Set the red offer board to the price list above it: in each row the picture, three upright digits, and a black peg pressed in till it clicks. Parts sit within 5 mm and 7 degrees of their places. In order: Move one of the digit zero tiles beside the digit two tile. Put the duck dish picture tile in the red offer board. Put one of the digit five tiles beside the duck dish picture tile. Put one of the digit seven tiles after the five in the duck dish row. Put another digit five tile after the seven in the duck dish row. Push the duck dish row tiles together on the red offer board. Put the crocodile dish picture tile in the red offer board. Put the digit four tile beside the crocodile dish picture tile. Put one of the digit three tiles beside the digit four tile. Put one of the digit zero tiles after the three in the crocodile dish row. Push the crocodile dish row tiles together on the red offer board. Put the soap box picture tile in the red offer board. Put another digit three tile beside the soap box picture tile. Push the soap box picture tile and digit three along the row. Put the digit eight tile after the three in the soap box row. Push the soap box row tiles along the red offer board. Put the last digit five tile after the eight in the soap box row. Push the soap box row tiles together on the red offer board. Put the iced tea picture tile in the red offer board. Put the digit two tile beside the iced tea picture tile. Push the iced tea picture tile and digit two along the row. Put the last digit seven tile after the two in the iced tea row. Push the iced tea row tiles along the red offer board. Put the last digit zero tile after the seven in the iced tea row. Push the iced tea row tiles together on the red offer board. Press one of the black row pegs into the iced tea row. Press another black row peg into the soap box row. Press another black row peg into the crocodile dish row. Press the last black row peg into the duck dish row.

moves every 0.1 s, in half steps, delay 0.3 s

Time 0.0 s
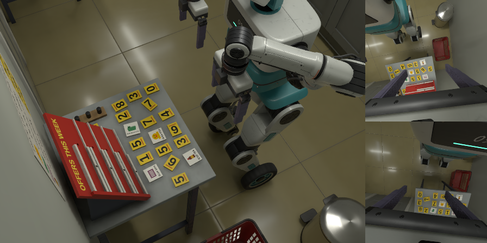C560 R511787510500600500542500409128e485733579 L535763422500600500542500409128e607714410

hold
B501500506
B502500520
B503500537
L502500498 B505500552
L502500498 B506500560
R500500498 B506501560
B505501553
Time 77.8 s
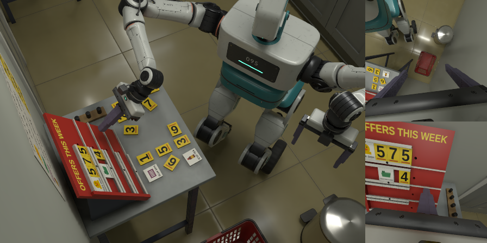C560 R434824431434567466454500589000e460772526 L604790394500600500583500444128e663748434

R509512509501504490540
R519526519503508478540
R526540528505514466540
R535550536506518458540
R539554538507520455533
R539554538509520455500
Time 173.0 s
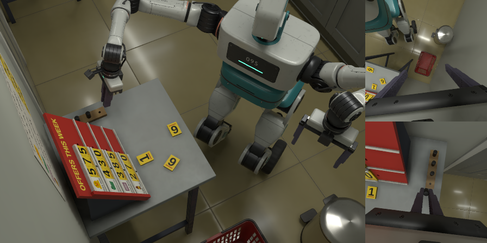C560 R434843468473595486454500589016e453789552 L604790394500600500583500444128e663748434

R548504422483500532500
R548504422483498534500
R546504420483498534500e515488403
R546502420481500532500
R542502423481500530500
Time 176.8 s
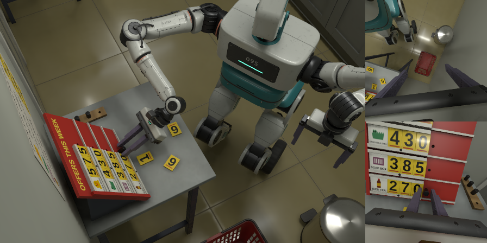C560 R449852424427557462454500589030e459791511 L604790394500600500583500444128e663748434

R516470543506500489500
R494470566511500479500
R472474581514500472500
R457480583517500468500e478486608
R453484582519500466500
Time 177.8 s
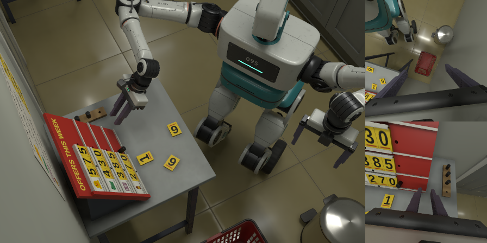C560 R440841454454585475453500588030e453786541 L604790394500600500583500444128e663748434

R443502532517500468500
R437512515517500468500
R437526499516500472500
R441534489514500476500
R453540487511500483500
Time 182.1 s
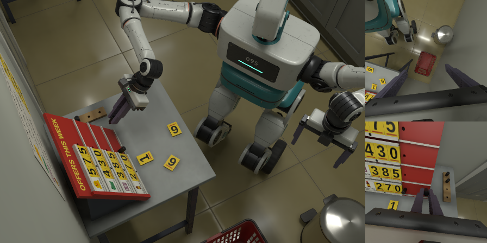C560 R442833444443577471454500589016e454782536 L604790394500600500583500444128e663748434

R504502444492500515500
R495508467495500507500
R496506487
hold
hold
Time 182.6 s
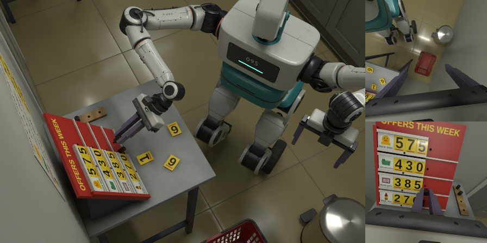C560 R447831424427558463454500589016e460781515 L604790394500600500583500444128e663748434

hold
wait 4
R489508494
R477516489
R473520488
R477518489
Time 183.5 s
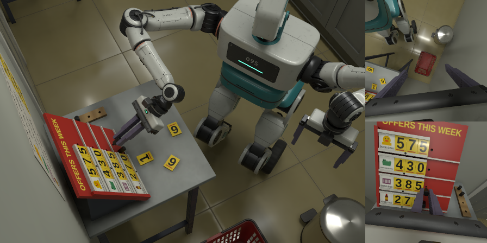C560 R447831423427557462454501589016e460782514 L604790394500600500583500444128e663748434

R481514491
R485512492
R485510494
R483512491
hold
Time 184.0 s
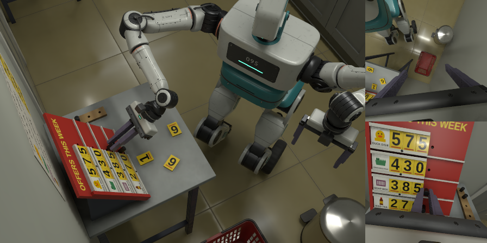C560 R441836421427557462454500589016e460784514 L604790394500600500583500444128e663748434

hold
R492506497500500500500
hold
hold
R494502497
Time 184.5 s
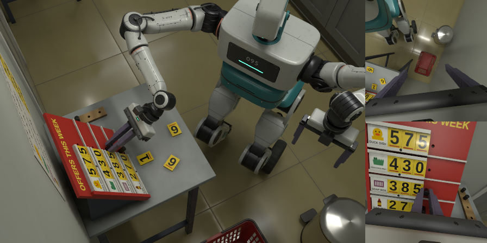C560 R440837420427557462454500589016e460785513 L604790395500600500583500444128e663748434

R498500500500500500514
hold
hold
hold
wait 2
R504498501
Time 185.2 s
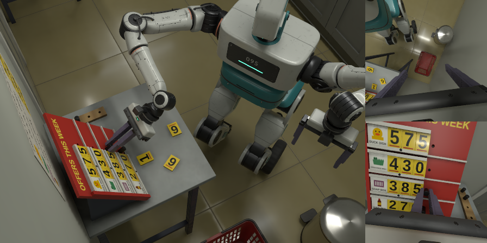C560 R439837420427557462454500589028e460785513 L604790394500600500583500444128e663748434

R515490508
R526480518500500498500e503480507
R519478545505500491500
R505482572511500481500
R485492589514500474500
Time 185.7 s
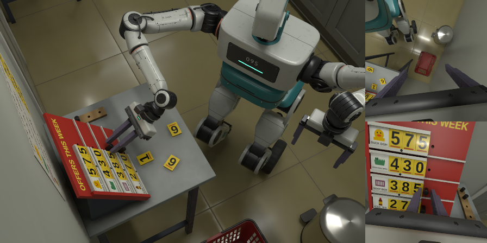C560 R441836421428558462454500589030e460785514 L604790394500600500583500444128e663748434

R469502599517500468500
R463506600517500466500
R461508599517500466500
R459508595519500466500
R457510587519502466500e500508557
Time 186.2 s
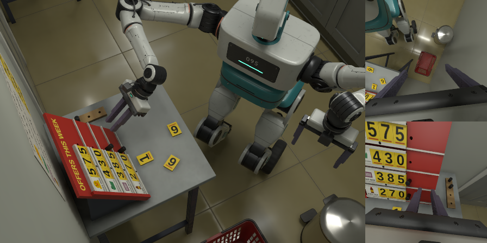C560 R438833445444578470454500589030e454783537 L604790394500600500583500444128e663748434

R446514567517502468500
R435518545517500468500
R427524515516500472500
R423526490514500476500
R428530481511500481500
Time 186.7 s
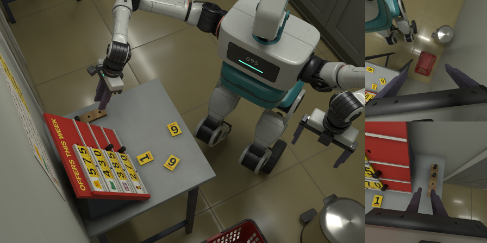C560 R426836465469593483454501589030e454786550 L604790394500600500583500444128e663747434

R435536478508500485500
R446540480507500491500
R466542487505500497500
R481536493
R490520497
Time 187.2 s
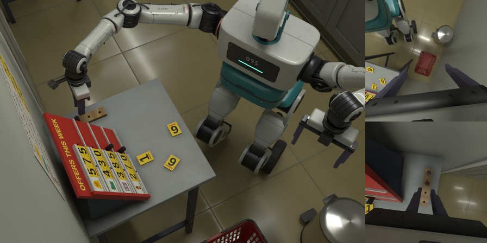C560 R407844462490599493454501589030e454787531 L604790394500600500583500444128e663747434

hold
hold
hold
hold
hold
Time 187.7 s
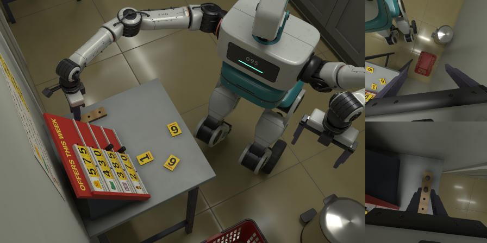C560 R403850461491599495454500589030e455790524 L604790394500600500583500444128e663747434

hold
R500516500
R500532498
R500538498
R500534500
R500520500
hold
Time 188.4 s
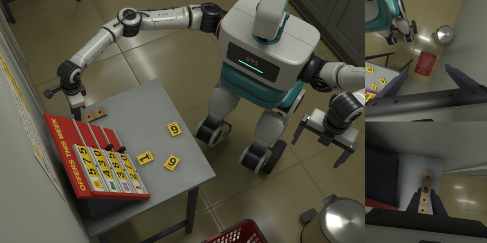C560 R403853460490599495454500589030e455792524 L604790394500600500583500444128e663747434

hold
R500500502500502500470
hold
hold
hold
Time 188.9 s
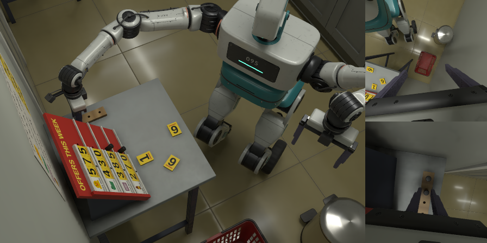C560 R403858460490599495454500589030e454794525 L604790394500600500583500444128e663747434

hold
hold
R500480500
R502460500
R512440504498498502500
R525430508497500506500
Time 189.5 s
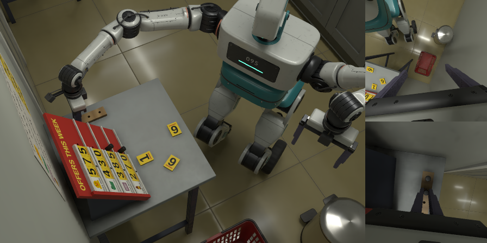C560 R403857461490599495454500589016e454793525 L604790394500600500583500444128e663747434

R542442514494500511500
R558464521494500515500
R567474522491500519500e499492591
R576472517489500523500e502494579
R578468504486500524500e505496561
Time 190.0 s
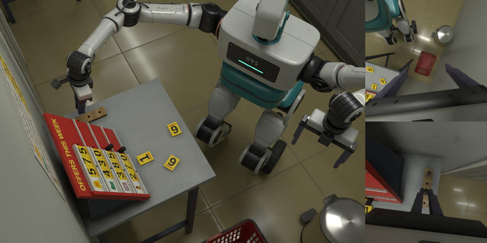C560 R412842464481598491454500589016e453787538 L604790394500600500583500444128e663747433

R568464480484500528500
R553464455485500530500
R538462433485500530500
R526462419483500530500
R521464412483500532500
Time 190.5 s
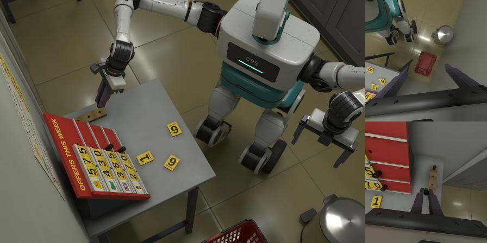C560 R429834463459589479454500589016e454786551 L604790394500600500583500444128e663748434

R520462410483498532500
R522460410483498532500
R520462410483500532500e522474420
R519464412483500532500
R514470421486498526500
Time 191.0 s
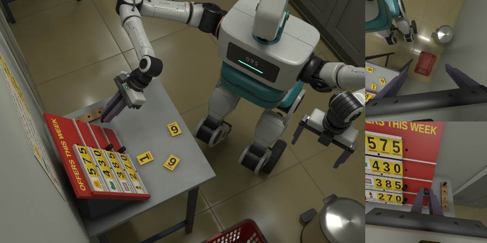C560 R436823440436569467454500589016e455780536 L604790394500600500583500444128e663748434

R500492443491498517500
R491504466495500507500
R494504485
hold
hold
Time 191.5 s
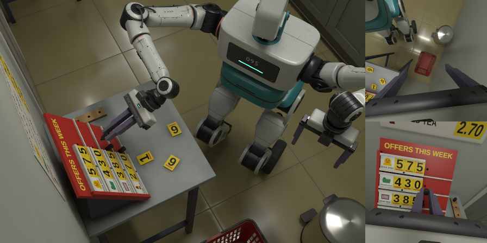C560 R439817420422549460454500589016e461777516 L604790394500600500583500444128e663748434

hold
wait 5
R487504494
R473510488
R472516486
R476516486
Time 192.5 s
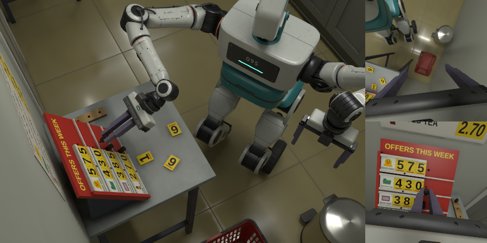C560 R438817419422549460454500589016e461777515 L604790394500600500583500444128e663748434

R481516489
R485512492
R485510494
R483512493
R485512494
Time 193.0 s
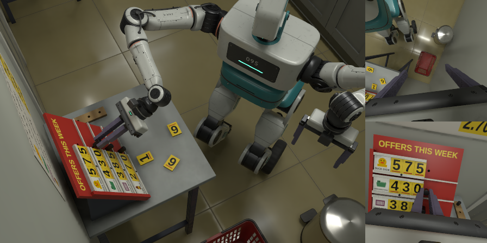C560 R432821416422549460454500589016e461780514 L604790394500600500583500444128e663748434

hold
hold
hold
R494504499
R498500500500500500514
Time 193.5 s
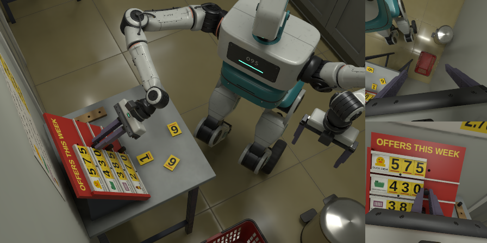C560 R431822415422549460454500589016e461781513 L604790395500600500583500444128e663748434

hold
hold
hold
hold
hold
R504498503
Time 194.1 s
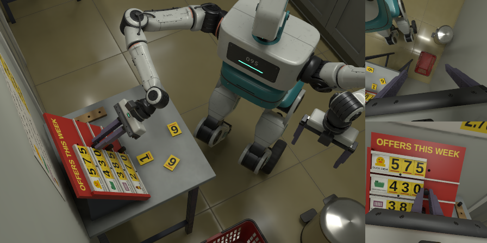C560 R431822415422549460454500589016e461781513 L604790394500600500583500444128e663748434

R515490508
R524482518
R524484542505500493500e495478534
R516494569511500483500
R499510589514500474500
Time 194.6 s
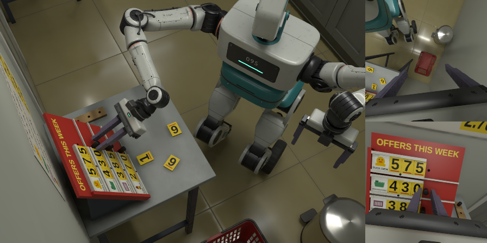C560 R432821416422549460454500589030e461780514 L604790394500600500583500444128e663748434

R485524599515500470500
R479530600515500468500
R479532600517500468500
R477530600517500468500
R474530595517500468500
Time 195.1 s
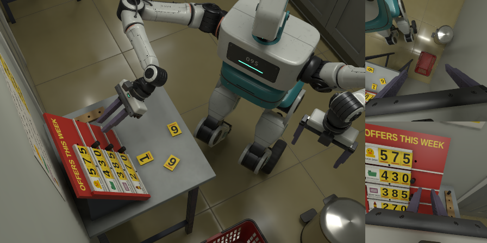C560 R434821435432564464454500589030e456779530 L604790394500600500583500444128e663748434

R460534579517502468500
R443536558517502468500e499510520
R427538526516500472500e498500484
R418534496513500478500
R418530478511500481500
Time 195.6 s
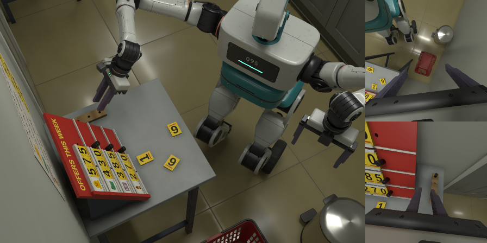C560 R426830460455586476454501589030e454785551 L604790395500600500583500444128e663748434

R423526472508500485500
R433528474508500489500
R443532475505500491500
R449536476505500495500
R462538482502500498500
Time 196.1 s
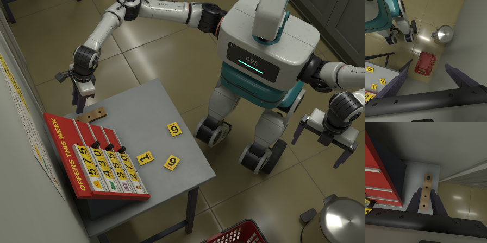C560 R403840460477596487454501589030e454786531 L604790394500600500583500444128e663748434

R479538489
R491524495
R496508497
hold
hold
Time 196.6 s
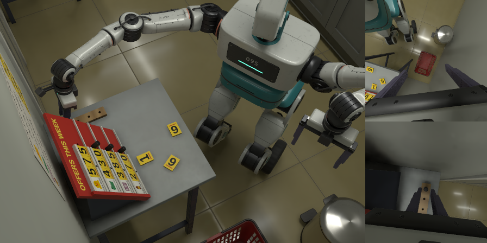C560 R394849456482598490453501589030e457791517 L604790394500600500583500444128e663748434

hold
hold
hold
R498516500
R498534500500502498500
R500540500
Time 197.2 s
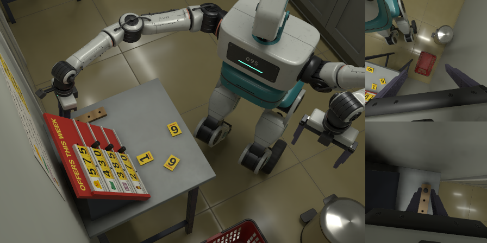C560 R393850455481598490454500589030e457791518 L604790394500600500583500444128e663748434

R500532498500500500500
R500518500
hold
hold
hold
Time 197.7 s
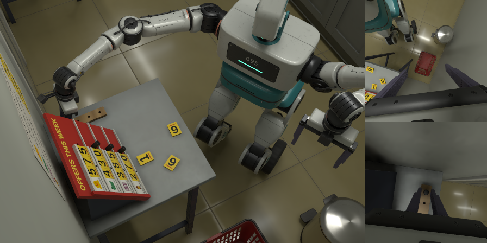C560 R393857455481598490454500589030e456794517 L604790394500600500583500444128e663748434

R500500500500500500470
hold
hold
hold
hold
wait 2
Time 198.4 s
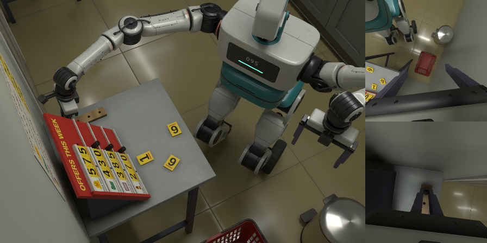C560 R393858455481598490454500589016e456794518 L604790394500600500583500444128e663748434

hold
R500482500
R502462500
R512440504500500502500
R523430509499500506500
R538444518497500508500
R551468522495500509500
R559478523492500511500
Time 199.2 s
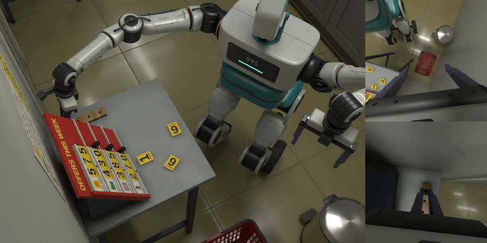C560 R394850455481598490454500589016e456791519 L604790394500600500583500444128e663748434

R571476527492500513500
R583472529492500515500e501494585
R586466523489500519500
R582460508489500523500
R566454480488500525500
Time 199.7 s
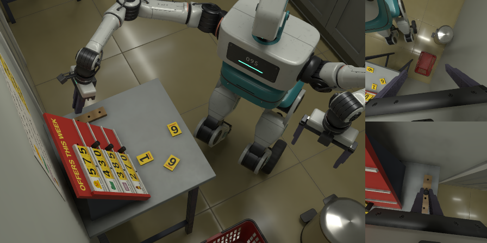C560 R411838462468593483454500589016e453786547 L604790394500600500583500444128e663748434

R546446450486500528500
R527444427485500530500
R515444413485500530500
R508444408483500530500e510466431
R508444408483498532500e514468431
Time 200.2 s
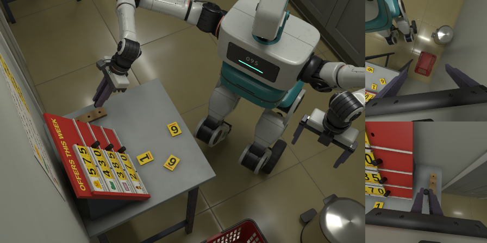C560 R427827459448581473454500589016e454784551 L604790394500600500583500444128e663747434

R508442408483498532500e517474428
R508444408483500530500e521476424
R507446410483500530500
R505452416486498528500
R495476437491498519500
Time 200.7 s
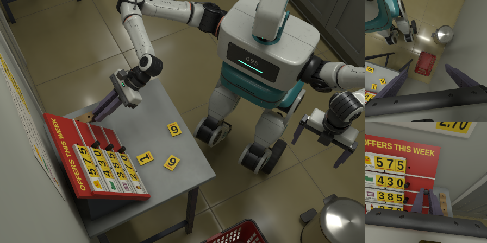C560 R431810432426556462454500589016e459774527 L604790394500600500583500444128e663748434

R490498460495500509500
R493506481
hold
R500500500500498500500
hold
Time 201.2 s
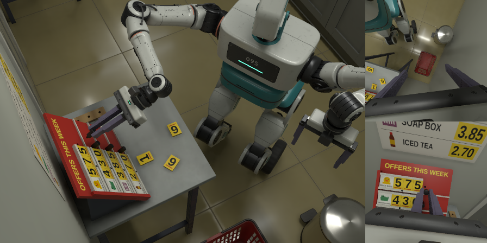C560 R430803416418539458455500589016e463774515 L604790394500600500583500444128e663748434

hold
hold
hold
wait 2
R487502494
R473504488
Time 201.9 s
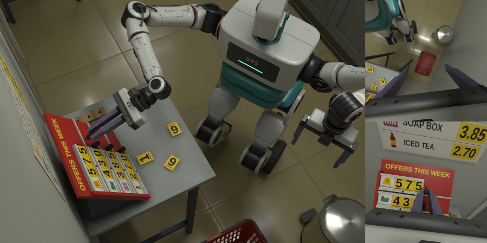C560 R430803415418539457454500589016e463774515 L604790394500600500583500444128e663748434

R470510485
R474514486500500500500
R479514489
R483514491
R485512494
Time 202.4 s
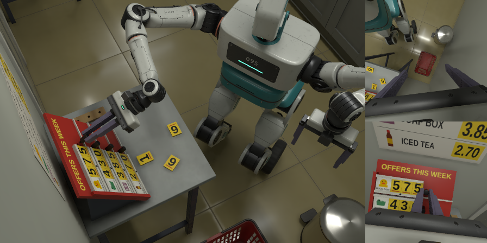C560 R424805412418539458454500589016e463776514 L604790394500600500583500444128e663748434

R483514493
R483512493
hold
hold
R494504499
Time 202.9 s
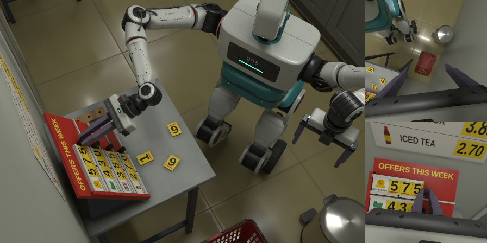C560 R422807411418539458454500589016e462777513 L604790395500600500583500444128e663748434

R498502502500500500514
hold
hold
R500500500
R504496501
R517486509
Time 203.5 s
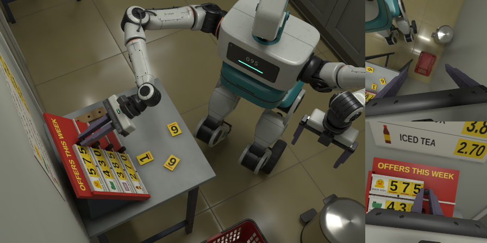C560 R422807411418539458454500589030e462778513 L604790394500600500583500444128e663748434

R530476519500500500540
R543460537500500498540e502470525
R552450556500500498540e500464538
R552444571500502500540e499466550
R548448574500502500537
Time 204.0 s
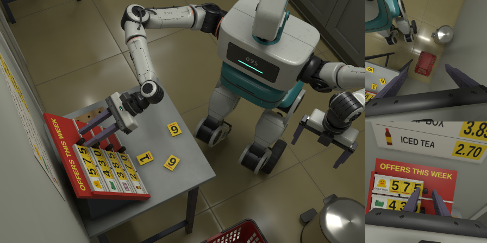C560 R425804413418539458454500589051e462776514 L604790394500600500583500444128e663748434

R537458562
R524472544
R511486522
hold
hold
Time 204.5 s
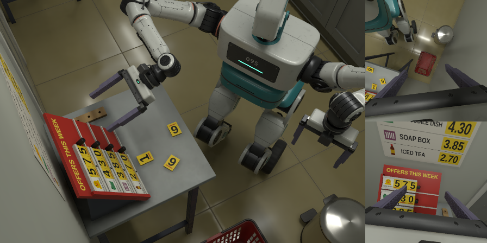C560 R438791430418539457454500589128e462768527 L604790394500600500583500444128e663748434

hold
hold
hold
hold
hold
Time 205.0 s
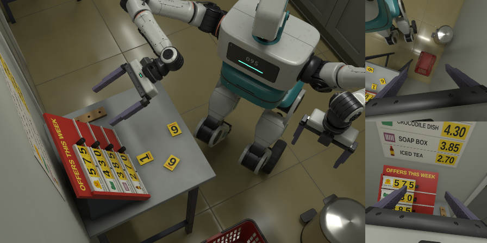C560 R439789433418539458454500589128e462768528 L604790394500600500583500444128e663748434

hold
hold
hold
hold
hold
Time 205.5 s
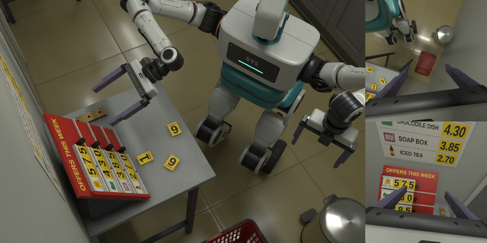C560 R439789433418539458454500589128e462768528 L604790394500600500583500444128e663748434

done
